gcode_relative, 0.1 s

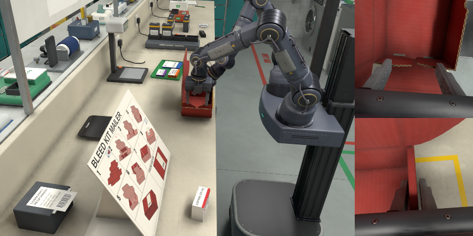R 503 -85 27, 62 -3 -78, -1 -100 3, 17. L 486 128 78, 1 -18 -98, -100 0 -1, 72. Base. Camera 471 1431 744, 7 -86 -50, -100 -9 3

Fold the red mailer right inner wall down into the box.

T2 G91 G1 X0.0 Y0.0 Z0.0 A0.0 B0.0 C0.0 S72.7
